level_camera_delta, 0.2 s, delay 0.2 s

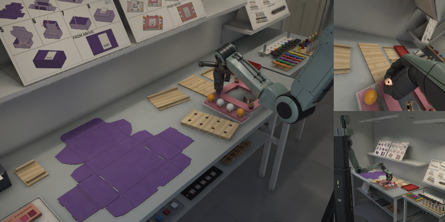R 221 759 1279, -1 100 0, 19 0 98, 16, tips 18 37 148, 31 72 149, 8 73 150, -14 51 67. Base. Camera 1623, -1 57 82, 100 2 0

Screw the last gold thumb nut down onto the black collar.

R500500500500507499485t509528490i497486495m499484493r500500500 B500500500
